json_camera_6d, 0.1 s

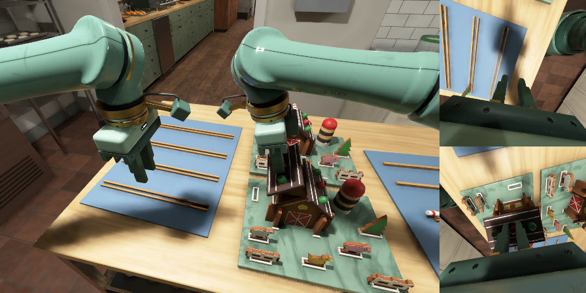R 122 34 420, 30 77 57, 20 -63 75, 15. L -145 46 392, -1 77 64, -19 63 -75, 23. Base. Head 11 40. Camera 468, 0 -76 -64
{"right": {"position": [0.122, 0.034, 0.420], "rotation": [-0.934, 0.109, 0.341, 0.199, -0.634, 0.747], "gripper": 0.015}, "left": {"position": [-0.145, 0.046, 0.392], "rotation": [0.981, 0.131, -0.143, -0.194, 0.630, -0.752], "gripper": 0.023}, "base": [0.000, 0.000, 0.000], "head": [0.199, 0.700]}

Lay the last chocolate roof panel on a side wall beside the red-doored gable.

{"right": {"position": [0.122, 0.051, 0.438], "rotation": [-0.925, 0.128, 0.357, 0.199, -0.638, 0.744], "gripper": 0.011}, "left": {"position": [-0.144, 0.046, 0.391], "rotation": [0.981, 0.131, -0.143, -0.194, 0.631, -0.751], "gripper": 0.023}, "base": [0.000, 0.000, 0.001], "head": [0.198, 0.700]}
